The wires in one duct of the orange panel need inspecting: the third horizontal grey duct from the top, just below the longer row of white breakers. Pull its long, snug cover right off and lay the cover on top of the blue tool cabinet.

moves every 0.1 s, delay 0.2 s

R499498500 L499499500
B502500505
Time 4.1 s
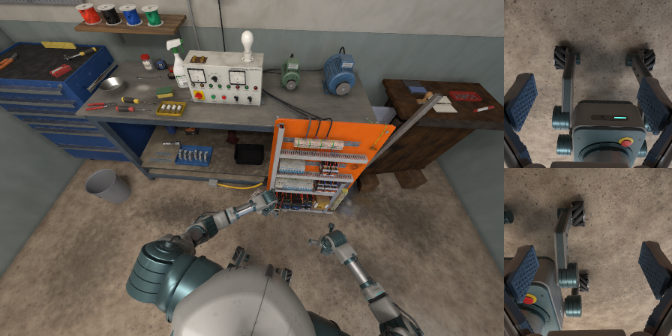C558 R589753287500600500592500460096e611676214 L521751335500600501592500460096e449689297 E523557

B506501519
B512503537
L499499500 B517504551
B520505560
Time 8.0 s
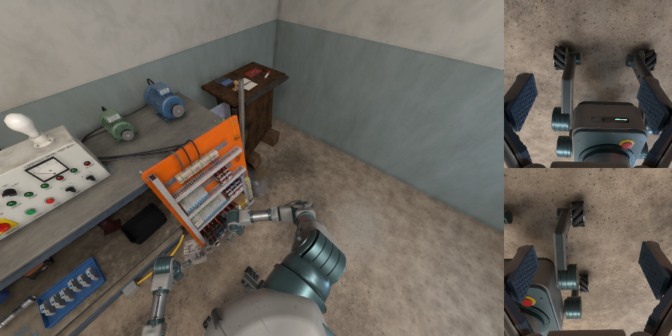C552 R480755332501600499567500574096e556678329 L413754283500600500567500574096e426690204 E452552

R501524499500500500500e498526497 L501525499500500500500e504525503
R500522499e498525497 L501523499e503524502
R500520499e498524498 L501520499500500500500e502523502
R500517499500500500500e499523500 L500517499e501523501
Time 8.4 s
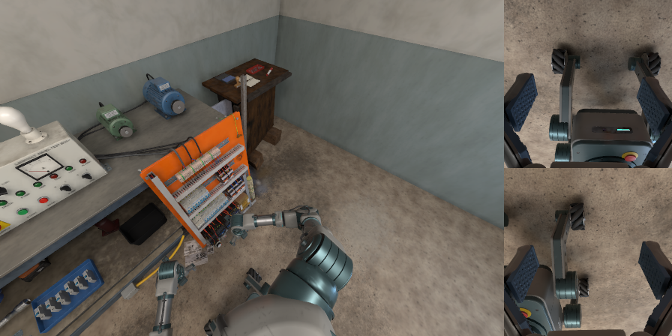C552 R485757327501600499567500574096e561679324 L418755278500600500567500574096e433691200 E452552

R501518499e499523500 L500518499e501524501
R501519499e499523500 L500520498e501524501
R501520499e498524499 L501521498500500499500e501524502
R500519499e498524500 L501519499e501524502
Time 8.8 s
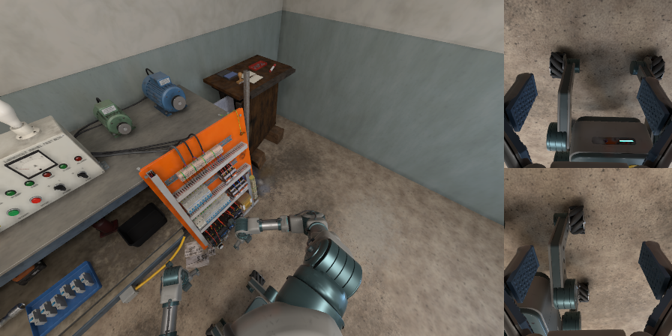C552 R491756322501600498567500574096e567680318 L424755273500600500567500574096e439692195 E452552

R500519498e498524500 L500519499500500500500e501524502
R500517500500500500500e499523500 L500518499e500523502
R500518500e498523500 L500519499e500523502
R500519499e498523500 L500519500e501523502
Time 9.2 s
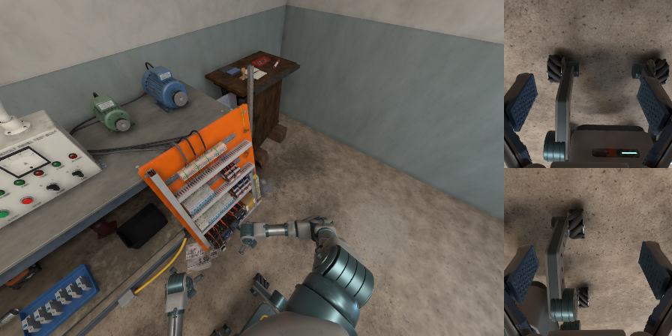C552 R497755316501600498567500574096e574680312 L431754267501600499567500574096e446693189 E452552

R500519499e499523500 L500519500e501523502
R500519499e499524500 L500518499e501524502
R500518499e499524500 L500518499e502524502
R500518499e499524499 L500518500e502524502
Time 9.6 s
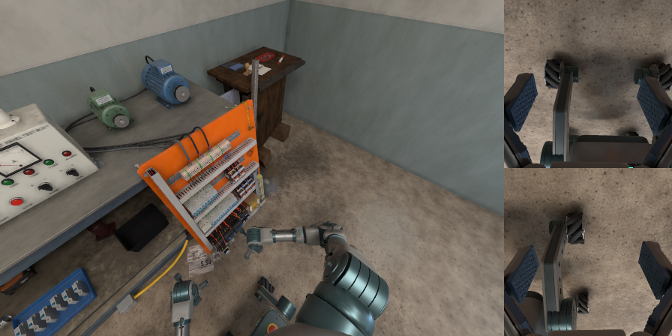C552 R505754310501600498567500574096e581679305 L438753260501600499567500574096e454693182 E452552

R500518500e499523499 L500518500e501523503
R499518500e498523499 L500518500e502523502
R498516501e498523499 L499516501e502523503
R498512501501500501500e499522500 L498513501501500501500e502523503
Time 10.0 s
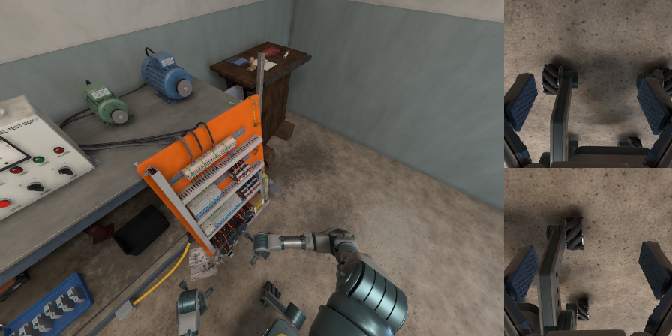C552 R514751301501600498567500574096e591679297 L447749252501600499567500574096e464693174 E452552

R499508501e500519500 L499508501e502520502
R499502501e499512499 L498502501e503511503
R499499500501500500500e498505498 L498498500500500501500
hold
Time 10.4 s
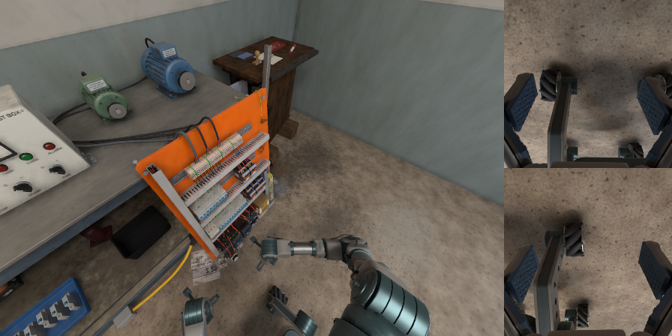C552 R520746296501600499567500574096e598676291 L453744247500600500567500574096e472691169 E452552

R501500499
L501501499
hold
R499499500500502502500
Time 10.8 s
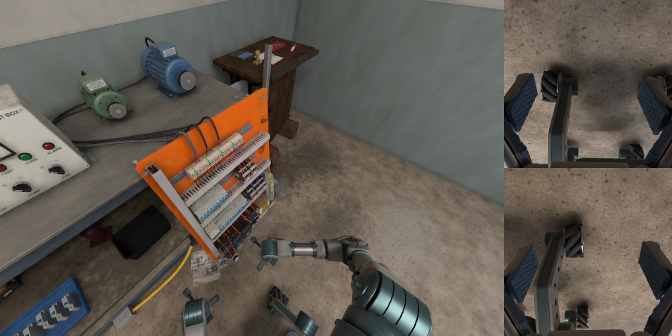C552 R519746296501600500567500574096e597677290 L453744247500600500567500574096e472692169 E452552

R496499502500504506500
R493499503499507509494
R491499504499510512500
R490498505499512515491
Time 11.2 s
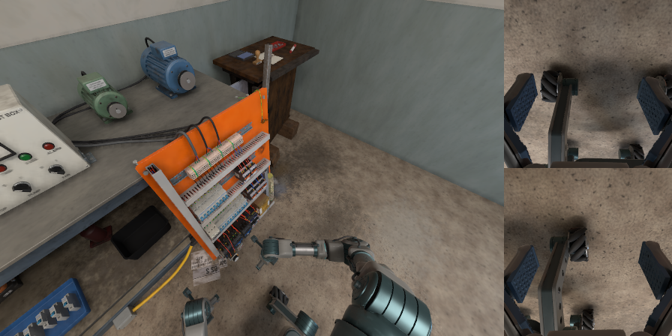C552 R518746297495600499570504571096e599677290 L453744247500600500567500574096e472692169 E452552

R490498506500512515500
R489498506500512515496
R489498506499511515500
R490498506499511515496
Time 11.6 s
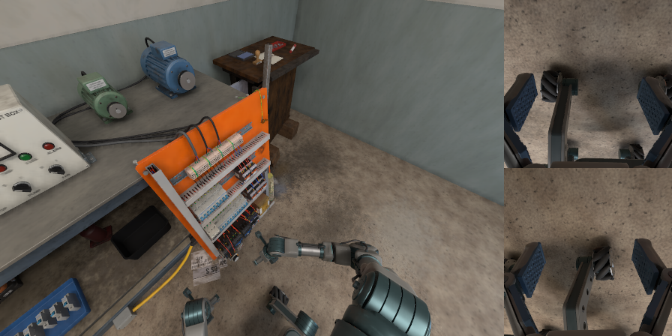C552 R513746300474597501579521558083e604677286 L453744247500600500567500574096e472692169 E452552

R490498506500512515500
R489498506500512514496
R489498506499511514500
R489498506499511515496
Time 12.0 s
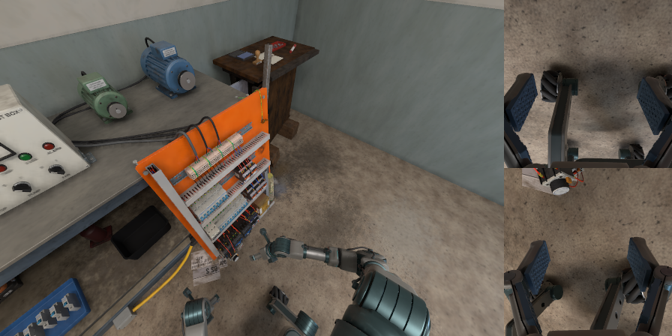C552 R509745303454589506581539543075e608678279 L453744247500600500567500574096e472692169 E452552

R490497506500512515500
R490497506500512515496
R490498506500512515500
R490498506499512514496
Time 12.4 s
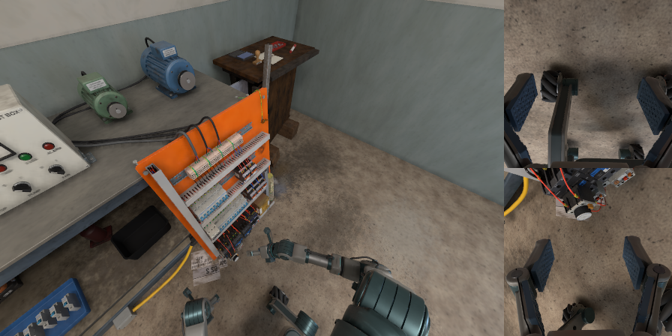C552 R504745306437577514577557528067e609680271 L453744247500600500567500574096e472692169 E452552

R490497506499512514500
R490497507500512515496
R490498506500512515500
R490497506500511514496
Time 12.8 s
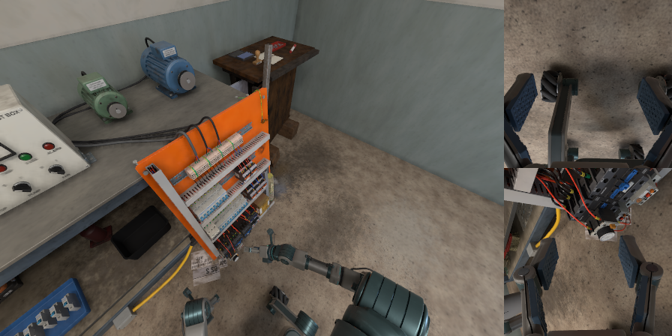C552 R499745309426562526566573514059e607683262 L453744247500600500567500574096e472692169 E452552

R490497506499511514500
R490497507499512515496
R491497507500512515500
R491497506500512514497
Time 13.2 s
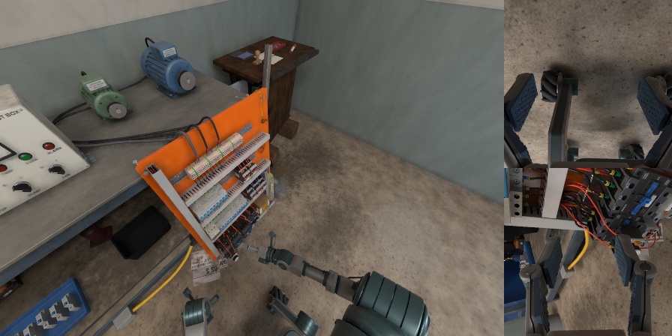C552 R495744312420545539550587503051e602686255 L453744247500600500567500574096e472692169 E452552

R491497506499512514500
R491497507499512515496
R491497507499511514500
R493498506499510512500
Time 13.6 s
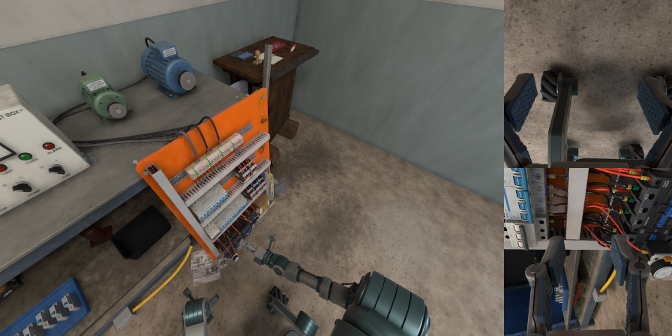C552 R490744316420525555526596494042e593690251 L453744247500600500567500574096e472692169 E452552

R494498504500508510500
R496498502500505506500
R498498501500502503500
R500498500500501501497
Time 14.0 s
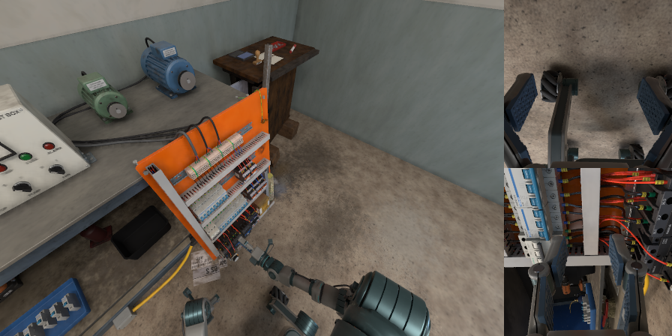C552 R488744318425514564511599491042e587692250 L453744247500600500567500574096e472692169 E452552

hold
hold
hold
hold
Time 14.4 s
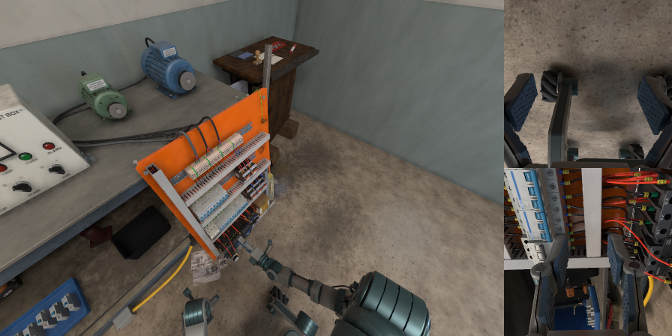C552 R488744318425514565510599491039e586692250 L453744247500600500567500574096e472692169 E452552

hold
hold
R501497499
hold
R500497500
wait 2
R492501506
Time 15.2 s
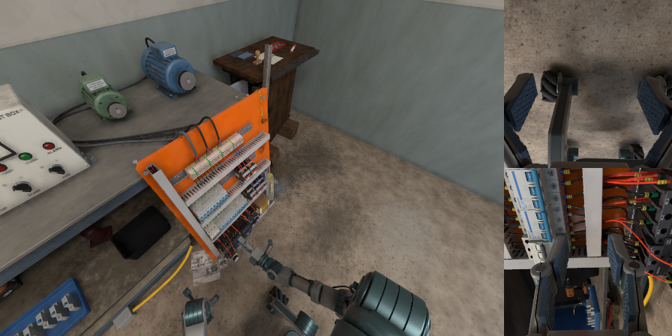C552 R488743318425514565510599491039e587692249 L453744247500600500567500574096e472692169 E452552

R483505514
R476506521501501499500
R473507524
R472506524
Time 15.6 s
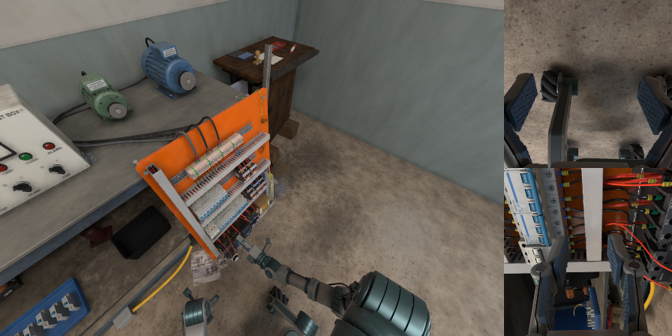C552 R483745322425514565510599491039e579693255 L453744247500600500567500574096e472692169 E452552

R475505523
R480503518
R485502513500500499500
R490500510
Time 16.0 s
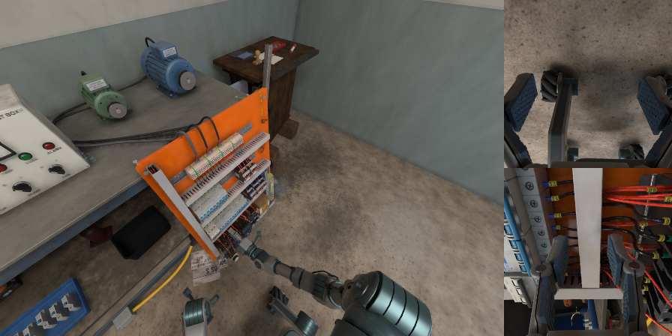C552 R472748332426513566510599492039e568693263 L453744247500600500567500574096e473692169 E452552

R493499507
R496499503
R498499501
hold
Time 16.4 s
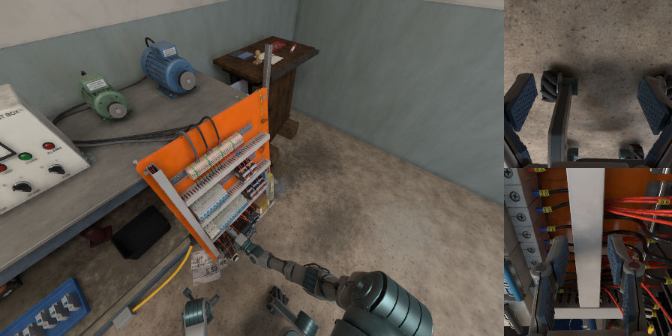C552 R467749336426514566511599492039e561692268 L453744247500600500567500574096e473692169 E452552

hold
R500498500500500500461
hold
hold
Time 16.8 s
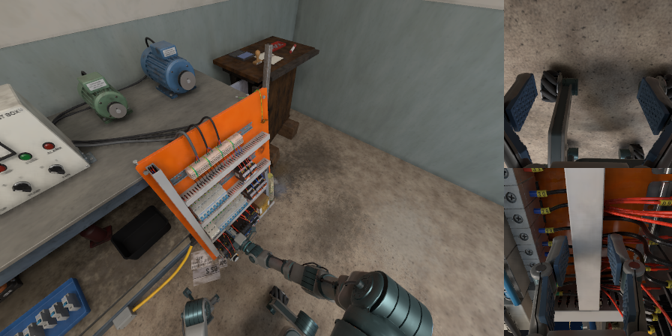C552 R467749337426514565511599492039e560691269 L453744247500600500567500574096e473692169 E452552

hold
hold
hold
hold
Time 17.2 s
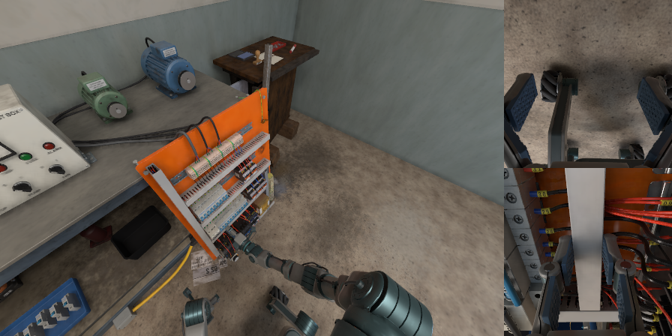C552 R466749337426514565511599492027e560691269 L453744247500600500567500574096e473692169 E452552

Re493501493
R500498500e490501488
Re489501488
Re489501489
Re489500490
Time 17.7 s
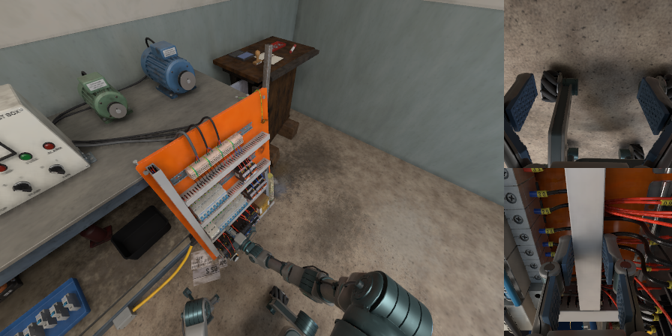C552 R466749337425514565511599491027e558692265 L453744247500600500567500574096e472692169 E452552

Re488500490
Re488499491
R501498499 L501498497
R502497498 L501498494
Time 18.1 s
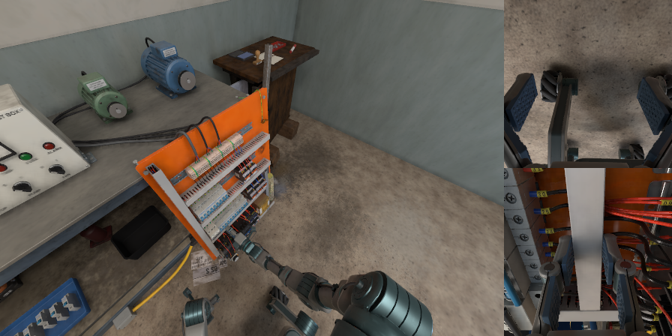C552 R466749337425514565511599491027e556692261 L453744247500600500567500574096e473692169 E452552

R503497497 L502499490
R504497496 L503499487
R505497495 L503498486
R507497494 L503498486
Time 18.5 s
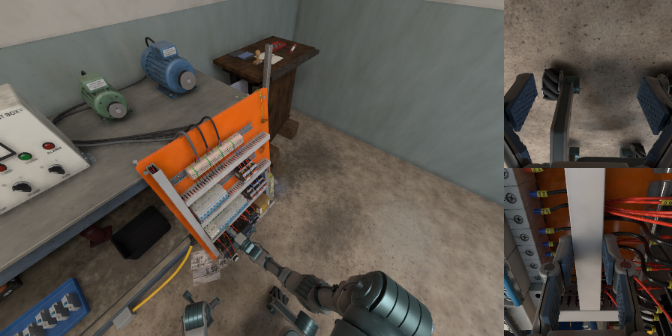C552 R467749337425514565511599491027e555692259 L454744244500600500567500574096e473692167 E452552

R508496493 L503499486
R507496493 L502499486
R504497496 L502499487
R505497495 L502499487
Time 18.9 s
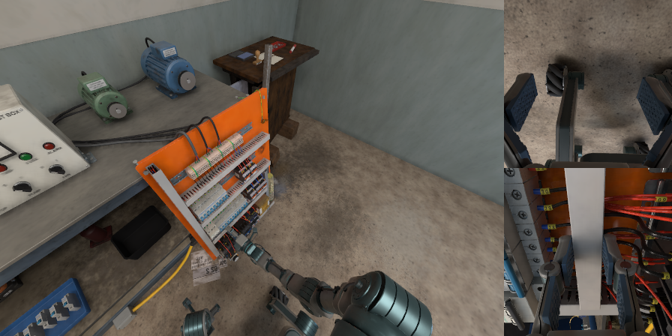C552 R469749335426514565511599491027e557693257 L455744238500600500567500574096e474692160 E452552

R508497493 L503499487
R510496491 L503499487
R516495486 L503499486
R521494481 L503499486
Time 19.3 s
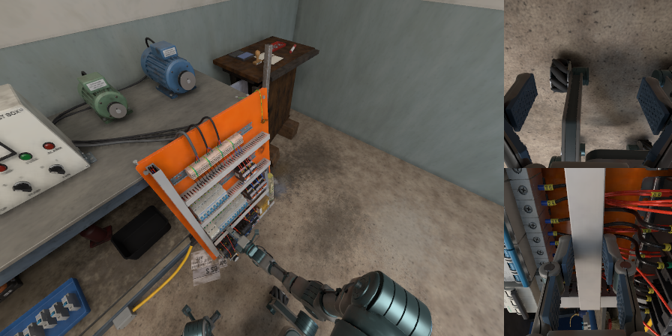C552 R472749332426514565511599491027e560693255 L456744233500600500567500574096e475692156 E452552

R528492473499500499500 L503498487
R534488467497500497500 L503499487
R536484464494500493500 L502499486
R534482465491500490500 L503499486
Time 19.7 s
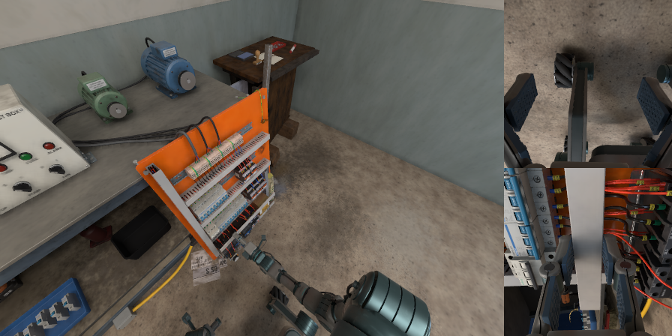C552 R482746323426517565513598489027e570694245 L457744227500600500567500574096e476692150 E452552

R530481468489500488500 L502498487
R525481472489500487500e527486473 L502499487
R523481474488501487500e522487479 L503499487
R523481475488501487500e518488482 L503499486
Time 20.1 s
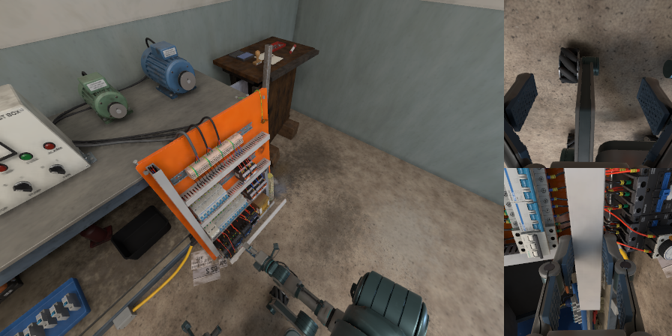C552 R496739309431538561529592475027e588689228 L458744222500600500567500574096e477691144 E452552

R523482475488500486500 L502499486
R522482474487500486500 L503499487
R522482474487500486500 L503499487
R523482475488500486500 L503499487
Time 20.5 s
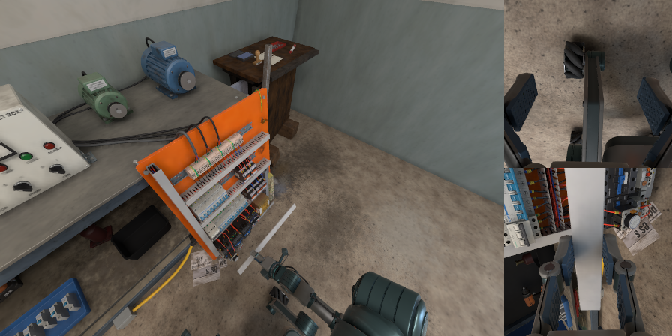C552 R507731298442562553546578459027e597683219 L459744216500600500567500574096e478689138 E452552

R519484479490500488500 L502498489
R514489485492500491500 L501499492
R507494491495500495500 L501499495
hold
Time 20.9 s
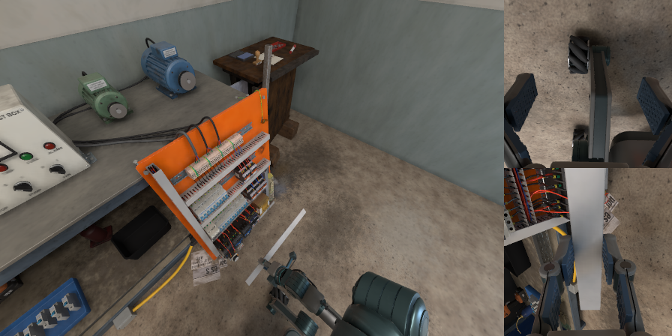C552 R516723288455579541559561447027e600679213 L460744211500600500567500574096e479688133 E452552

R500499500
hold
hold
hold
hold
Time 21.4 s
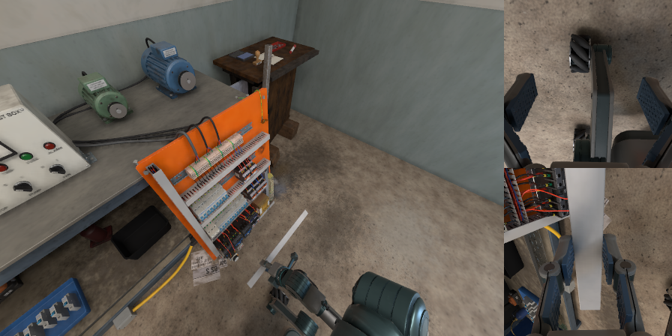C552 R517723286457582538561557445027e600679213 L460744210500600500567500574096e479687132 E452552

R500500500 L501497500
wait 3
R501498500
R500495500e500500503 L500496500
R500492501e500497503 L499492501e500494501
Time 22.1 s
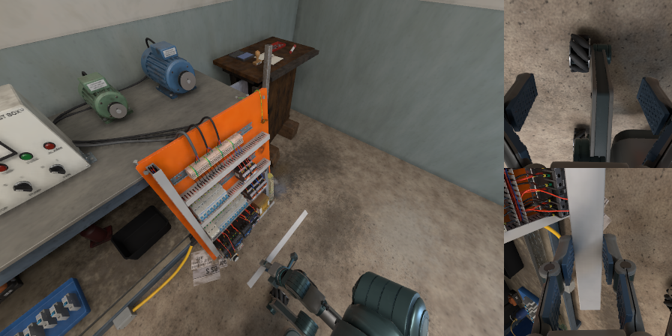C552 R517723286457582538561557445027e599679213 L460744210500600500567500574096e479687132 E452552

R500488501501500500500e499494502 L499489501501500501500e501491501
R500486500e499491501 L500486500e502488501
R500484500e498489501 L500483500e502486502
R500480500e498486501 L500480501e502483502
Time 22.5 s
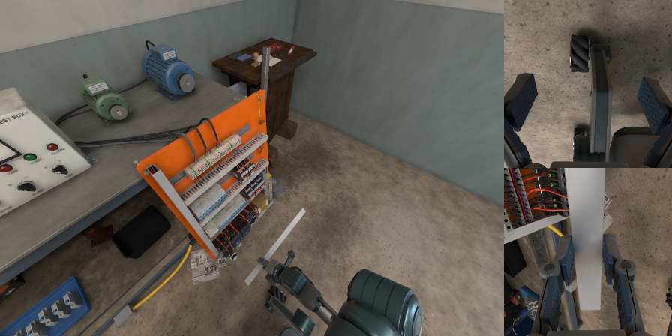C552 R513723289457581539561558445027e597681216 L457745213499600501567500574096e477689135 E452552

R501477500e499485501 L500477500e502481502
R501475500e498484501 L500475500e501480502
R500472500e498484501 L500472500500500500500e501479501
R500474500e498483500 L501474500e502479501
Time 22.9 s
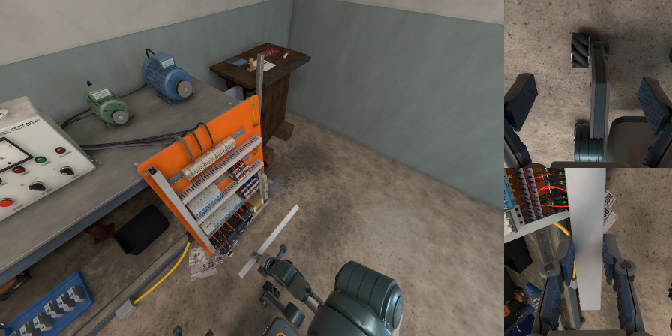C552 R506725296457581539561558446027e589686223 L449746220499600501567500574096e470693142 E452552

R501477499e499483500 L501477500e502480501
R501478500e500483500 L500478500e501480501
R500477500e499483501 L500477500e501480501
R500477500e499483501 L500477500e501479501
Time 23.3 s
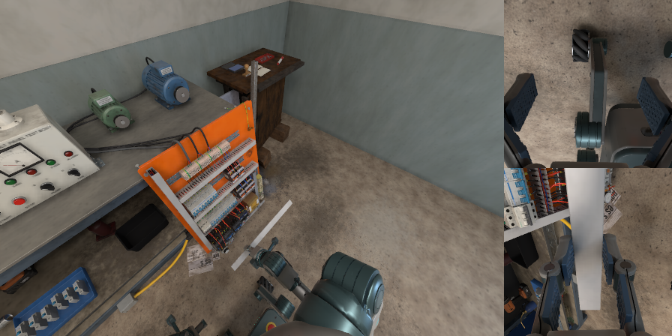C552 R496726305457581539561558446027e579689231 L439747229499600501567500574096e462694151 E452552

R501477500e499482500 L501477500e501479501
R501477500e500482500 L501477500e501479501
R501479499e500482500 L501479499e502479501
R501479499e500482500 L501479499e501480501
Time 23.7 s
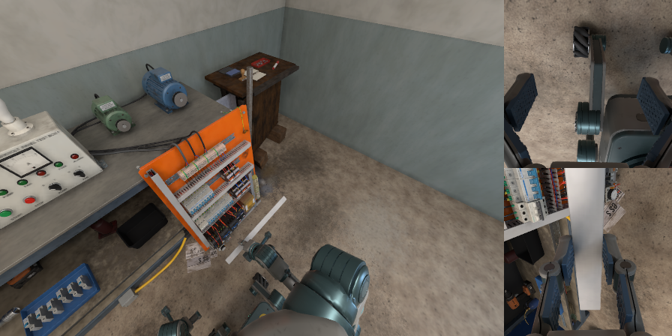C552 R489727311457581539560558446027e572692238 L432748235499600502567500574096e455696158 E452552

R500478500e500482500 L500478500e501479501
R500478500e500481501 L500479500e501479501
R501477500e500481500 L501478499e501479501
R501478500e500481500 L501478499e501479500
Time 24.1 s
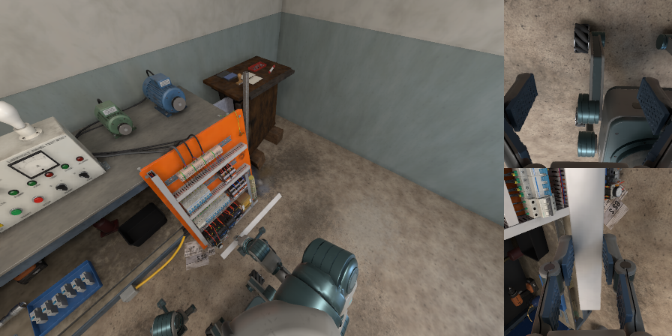C552 R484728316457581539561558445027e566695243 L427750240499600501567500574096e450697162 E452552

R501478499e499481500 L501477499e501479501
R501478499e500481500 L501478500e501479501
R501479500e500481500 L501479500e501479501
R501478500e499481501 L501477500e501479501
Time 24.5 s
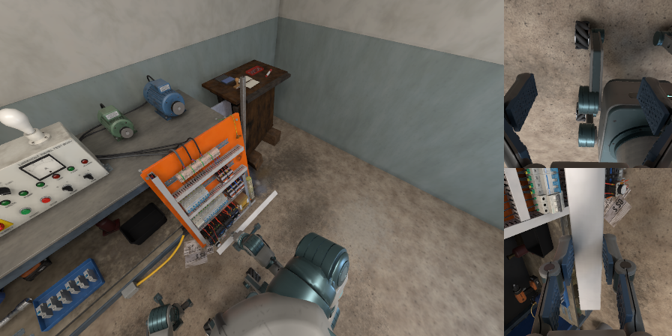C552 R478729321457581539561558445027e561696248 L422750245499600501567500574096e445698167 E452552

R501478500e499481500 L501477499e501479501
R501479499e500481500 L501480499e501480501
R501478499e500481500 L501479499e501480501
R501479500e499481501 L501478500e500480501
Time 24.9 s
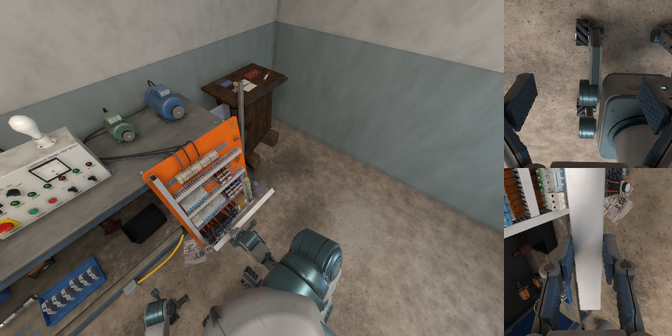C552 R474729325457582539561558445027e557697252 L417750248499600501567500574096e441698171 E452552

R501480500e499481501 L501479500e500480502
R501479500e499481501 L501479499e501480501
R501479500e499481500 L501480499e501480501
R501479499e499481500 L501479500e500480502
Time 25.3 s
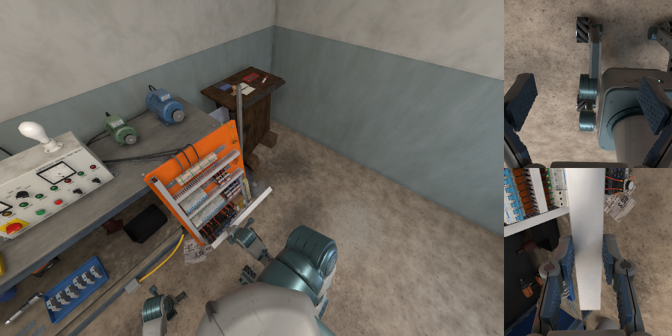C552 R471730328457582539561558445027e553697255 L414751251499600501567500574096e439698174 E452552

R501479499e500481501 L501479500e500480502
R501479499e499481501 L501479499499500499500e501480502
R501480499e499481501 L501480499e501480502
R501480500e499481501 L501480500500500500500e501480501
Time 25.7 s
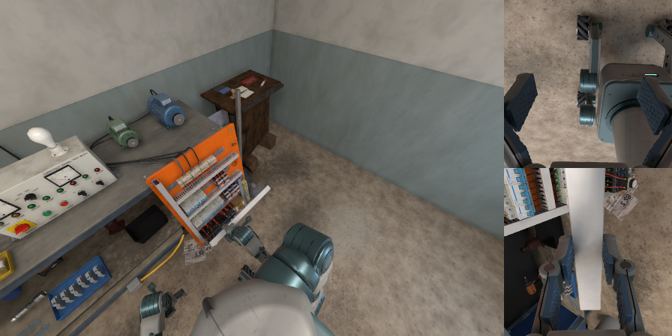C552 R468730330457582539561558445027e551697257 L412751254499600501567500574096e436698177 E452552

R501480500e499481501 L501479500e501480500
R501480499e499481501 L501479499e501480500
R501479499e499481500 L501479499e501480500
R501479500500500499500e499481501 L501480499e501480501
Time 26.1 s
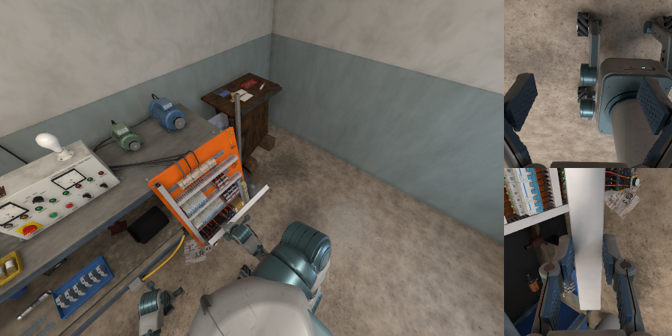C552 R467730331457582539561558445027e549698259 L410751255499600501567500574096e435698179 E452552

R501479500e499480501 L500479500e501480501
R501480500e500480500 L500480500e501480501
R501482499e500480500 L501482499e501480501
R501485499e501481500 L501486499e502482501
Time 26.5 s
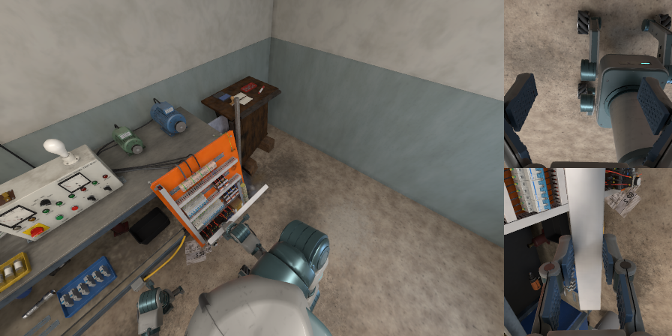C552 R465730333458582539561557445027e548697260 L409751256500600501567500574096e434697180 E452552

R501488500e500486500 L501488500e501487501
R501492500e500493500 L501492500e501493501
Re500497500 L500495499e501497501
L500497499
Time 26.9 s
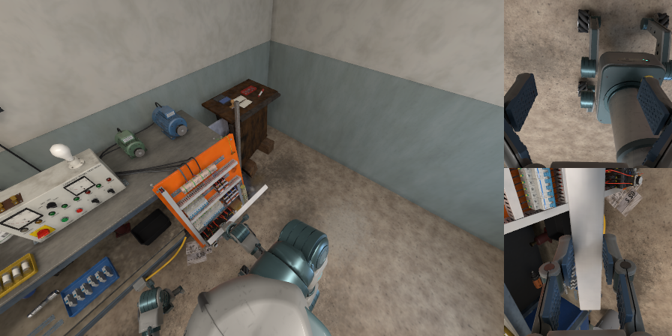C552 R465732333458582539561557445027e548697260 L408753257500600501567500574096e434697181 E452552

hold
L501498500
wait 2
B500500502
B501502507
